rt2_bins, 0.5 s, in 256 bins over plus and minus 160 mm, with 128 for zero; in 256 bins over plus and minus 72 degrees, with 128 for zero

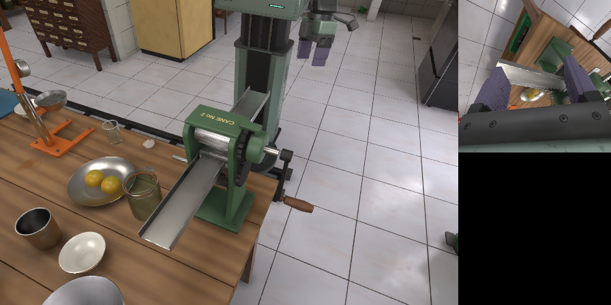R 480 343 393, 22 2 -97, 72 67 18, 72. Base. Camera 1282 439 755, -66 -29 -70, -41 91 2

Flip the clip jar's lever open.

0 211 45 136 153 121 67 84 128 128 128
